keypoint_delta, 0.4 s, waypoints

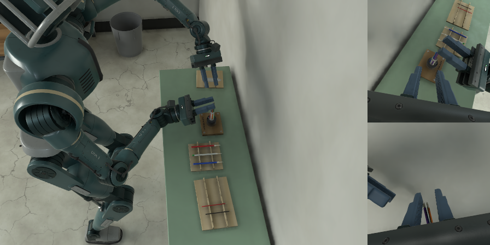R 98 1009 881, 94 -32 9, 10 0 -100, 25. L 102 991 965, 22 75 -62, -94 0 -33, 28. Base. Camera 1154, 0 79 62, 100 0 0

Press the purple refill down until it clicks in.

R499511499501503501501502501 L500500500 B500500500
